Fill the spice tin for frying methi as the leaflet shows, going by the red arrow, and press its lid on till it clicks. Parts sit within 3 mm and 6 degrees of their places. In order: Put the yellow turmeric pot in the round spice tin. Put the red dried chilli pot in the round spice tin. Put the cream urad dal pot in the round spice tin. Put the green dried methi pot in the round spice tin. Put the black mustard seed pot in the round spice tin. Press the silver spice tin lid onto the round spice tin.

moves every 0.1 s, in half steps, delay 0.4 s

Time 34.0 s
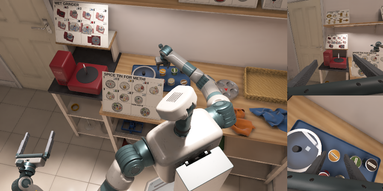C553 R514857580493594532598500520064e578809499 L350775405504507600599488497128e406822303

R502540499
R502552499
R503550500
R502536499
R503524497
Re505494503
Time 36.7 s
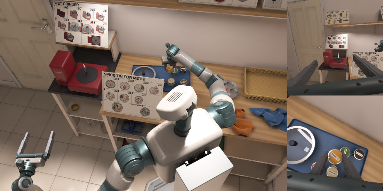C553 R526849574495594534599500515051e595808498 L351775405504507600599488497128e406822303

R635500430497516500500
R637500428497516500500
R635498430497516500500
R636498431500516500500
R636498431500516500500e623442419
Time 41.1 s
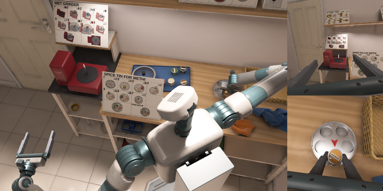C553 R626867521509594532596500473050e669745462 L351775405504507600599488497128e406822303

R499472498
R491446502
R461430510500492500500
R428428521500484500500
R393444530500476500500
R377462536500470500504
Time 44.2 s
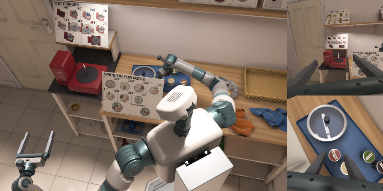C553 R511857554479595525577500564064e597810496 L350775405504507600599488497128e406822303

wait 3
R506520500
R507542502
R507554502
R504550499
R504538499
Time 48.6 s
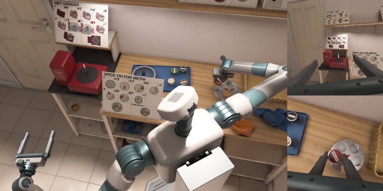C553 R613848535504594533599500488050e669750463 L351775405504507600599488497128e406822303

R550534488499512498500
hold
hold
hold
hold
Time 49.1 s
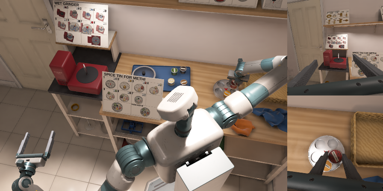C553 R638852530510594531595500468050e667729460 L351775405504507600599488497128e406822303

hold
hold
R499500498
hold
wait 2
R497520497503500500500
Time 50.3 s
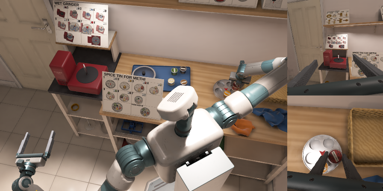C553 R641856529512594531594500466050e668731460 L351775405504507600599488497128e406822303

R500526497
R500516497
hold
hold
hold
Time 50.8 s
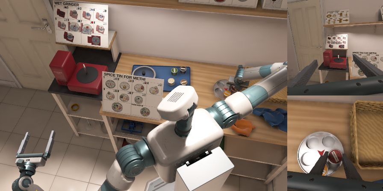C553 R640866529511594531594500466050e669741461 L351775405504507600599488497128e406822303

hold
R500498500500500500510
hold
hold
hold
R499484498
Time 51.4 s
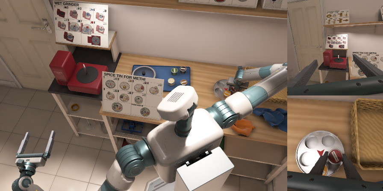C553 R640867529512594532594500466050e669744461 L351775405504507600599488497128e406822303

R496456498
R474434504500498500500
R438424511500492500500
R401434520500488500500
R375454527500484500500
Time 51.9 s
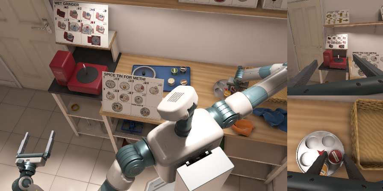C553 R640866529512594531594500466060e669743461 L351775405504507600599488497128e406822303

R360474532498482501503
R356488533498480501500
R353494533501480502500
R352496534501480502500
R349496534503480500500
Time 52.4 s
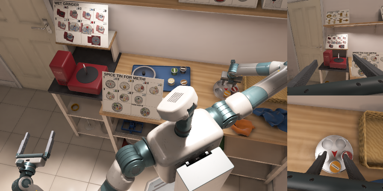C553 R624854533510594532596500472062e669743461 L351775405504507600599488497128e406822303

R349496534502478499500
R349496534502478499500
R349496534500478500500
R349496534501480502500
R349496534501480502500
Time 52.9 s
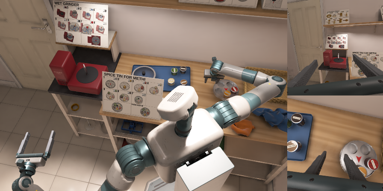C553 R595854540504594533599500486063e662780467 L351775405504507600599488497128e406822303

R350496533501480502500
R350498533502480499500
R350500533502478499500
R352502531503478500500
R368508528501482502500
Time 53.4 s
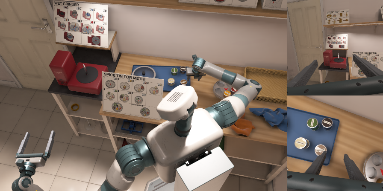C553 R565854547500594533600500500063e639801480 L351775405504507600599488497128e406822303

R392518523501486502500
R427520516501490502500
R460514509
hold
hold
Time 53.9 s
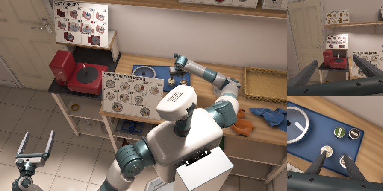C553 R536855554496594533599500514063e614809491 L350775405504507600599488497128e406822303

hold
R502500499
hold
hold
hold
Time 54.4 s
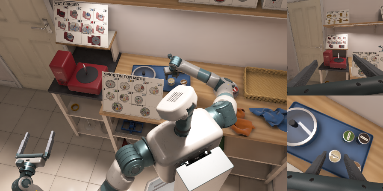C553 R528857556494594533598500518063e605811493 L351775405504507600599488497128e406822303

R504498499
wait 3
R504520499
R506542498
R506554498
R504550499
R502536499
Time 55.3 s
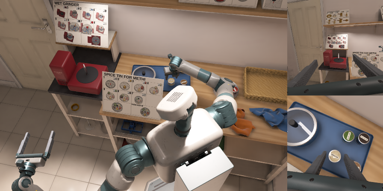C553 R529857556494594533598500518063e606811493 L351775405504507600599488497128e406822303

R502524499
hold
hold
hold
R502500499500500500476
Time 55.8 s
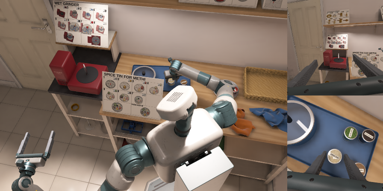C553 R529866555494594533598500517063e606814491 L351775405504507600599488497128e406822303

hold
hold
hold
R503494500
R503470500
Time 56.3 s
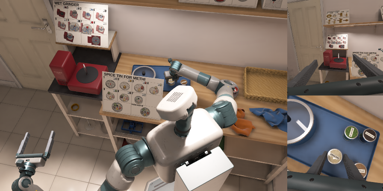C553 R529867555494594533598500517051e606814491 L351775405504507600599488497128e406822303

R507440499
R530410498500504500500
R559398494500510500500
R596410491500514500500
R623432488500516500500
R643460487500516500500
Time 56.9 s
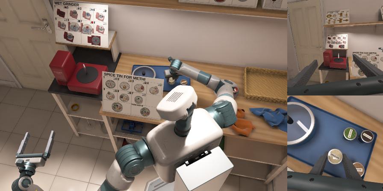C553 R529862556494594533598500517051e606813491 L351775405504507600599488497128e406822303

R650480486500518500500
R654492485497518500500
R654496485499518498500
R656496483499518498500
R656496483500518500500
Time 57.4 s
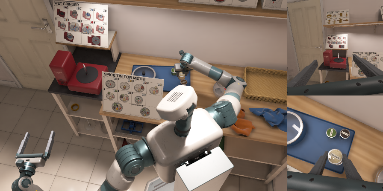C553 R550848554497594534600500508051e621805490 L351775405504507600599488497128e406822303

R654496485500518500500
R654496485500518500500
R654496485499518498500
R656498483499518498500
R656498483499518498500
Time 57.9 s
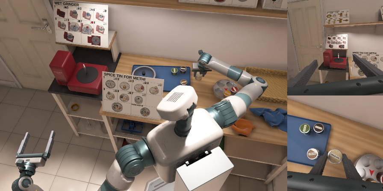C553 R578848551501594533600500497051e645795479 L351775405504507600599488497128e406822303

R654498485500518500500
R650504486502516499500
R643514487502516499500
R616528486500514500500
R584538490500510500500
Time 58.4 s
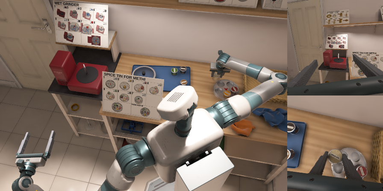C553 R612848548506594532599500483051e664773466 L351775405504507600599488497128e406822303

R550532493
hold
hold
hold
R500498497
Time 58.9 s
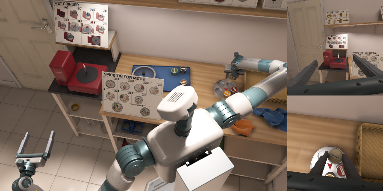C553 R635853546509594532596500474051e669747462 L351775405504507600599488497128e406822303

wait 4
R497496497
hold
hold
hold
R499520498
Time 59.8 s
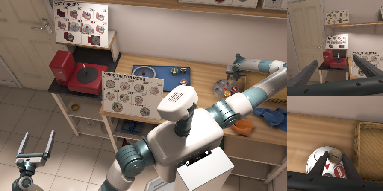C553 R637855546509594532596500473051e669747462 L351775405504507600599488497128e406822303

R497540497501500502500
R497552497
R499550498
R502542499
R500536497
R500524497
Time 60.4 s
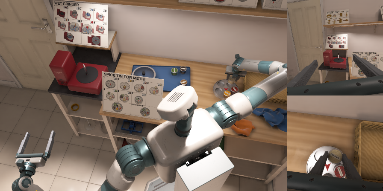C553 R637857545509594532596500473051e669750462 L351775405504507600599488497128e406822303

R500518497
hold
hold
hold
R500500497500500500510
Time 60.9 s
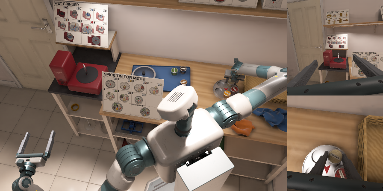C553 R637866545509594532596500473051e669758462 L351775405504507600599488497128e406822303

R500500497500500500509
hold
hold
R499494498
R497472500
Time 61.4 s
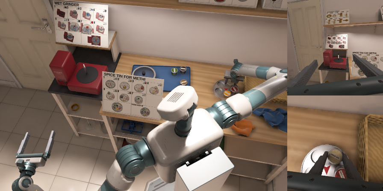C553 R637867545509594532596500473061e669759462 L351775405504507600599488497128e406822303

R491446502500502500500
R464428513500504500500
R430426524500506500500
R399442533500510500500
R384462540500512500504
R372478545500512500500
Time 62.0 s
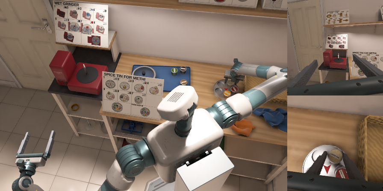C553 R636864546509594532596500473060e669757462 L351775405504507600599488497128e406822303

R368488546502514499500
R364494548502514499500
R362494546502514499500
R362494549503512500500
R362496546502512499500
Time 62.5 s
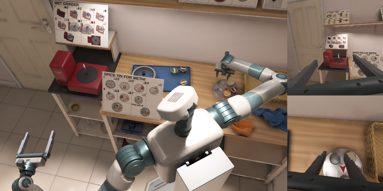C553 R621854551511594532595500468064e664775466 L351775405504507600599488497128e406822303

R364496548502512499500
R364496545502514499500
R364496545503514500500e366524569
R364496545503512500500e372502569
R365496546503512500500e376480571
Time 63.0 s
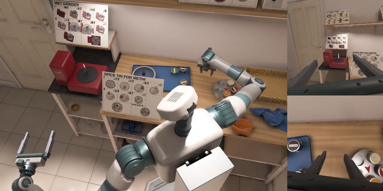C553 R591854562514594531591500458064e641798481 L351775405504507600599488497128e406822303

R368496547503512500500e371478565
R369500545501512502500e367476558
R374504544501512502500e368472549
R394512537501510502500e383480536
R420518527503508500500e403490523
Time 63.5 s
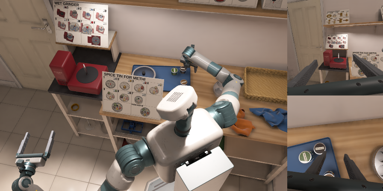C553 R564854571517594529587500450064e614803495 L351775405504507600599488497128e406822303

R452516515e440498510
hold
hold
hold
hold
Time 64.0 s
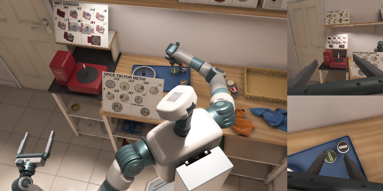C553 R540856580520594528582500443064e590798504 L350775405504507600599488497128e406822303

R502500499
hold
hold
R504500499
R506500500
hold
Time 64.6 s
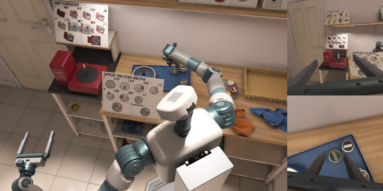C553 R537857581520594529582500442064e587799505 L351775405504507600599488497128e406822303

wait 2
R502518499
R503538497
R503552497
R502548499
R502536499
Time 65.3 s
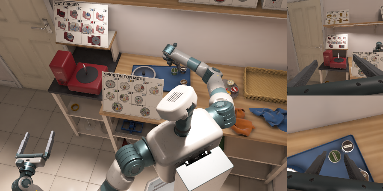C553 R537857581520594529582500442064e587799504 L351775405504507600599488497128e406822303

R502524499
hold
R502504499
hold
R502500499500500500476
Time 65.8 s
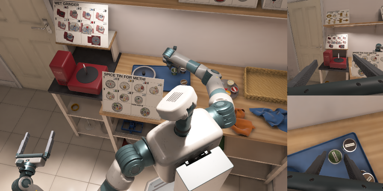C553 R537865581520594528582500442064e586802503 L351775405504507600599488497128e406822303

hold
hold
hold
R504494499
R504472499
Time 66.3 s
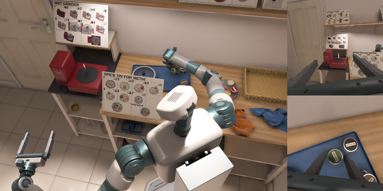C553 R537867581520594529582500442062e586802503 L351775405504507600599488497128e406822303

R507442499
R520412493500504500500
R544398483498506501500e550456515
R576410468498510501500e583454507
R606432457498512501500e609462495
R627460447497514500500
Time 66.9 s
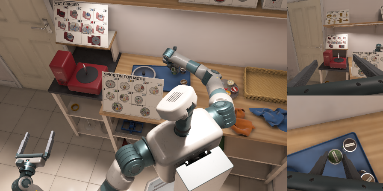C553 R537864581520594529582500443050e587801503 L351775405504507600599488497128e406822303

R637480444497516500500
R638492443497516500500
R640498441499516498500
R640498441499516498500
R641498443499516498500
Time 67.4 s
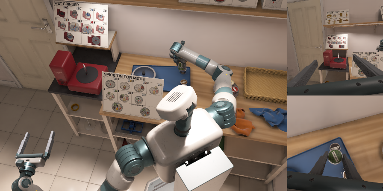C553 R552848575521594528578501437050e604794503 L351775405504507600599488497128e406822303

R640498444499516498500
R638498443500514500500
R637500444500514500500
R638502443498514501500
R634508444497514500500
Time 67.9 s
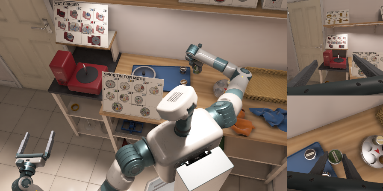C553 R579847564524594525571501429050e629791494 L351775405504507600599488497128e406822303

R627518447497514500500
R602532456500512500500
R573540468500510500500
R541532480
R519518491
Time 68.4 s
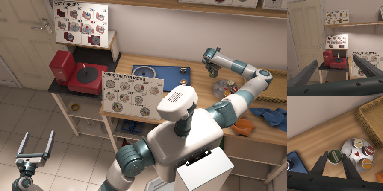C553 R607848553526594522563501423050e651781480 L351775405504507600599488497128e406822303

hold
hold
hold
hold
hold
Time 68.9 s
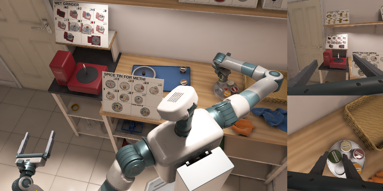C553 R621854547528594520559500419050e659775473 L351775405504507600599488497128e406822303

hold
R499498498
hold
hold
R500498497
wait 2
R500520497
R500540497502500499500
R500554497
R503552497
R502544499
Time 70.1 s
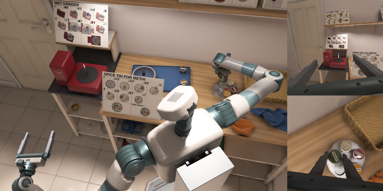C553 R621855547528594520558500419050e659775473 L351775405504507600599488497128e406822303

R500534497
R500524497
R502516499
hold
hold
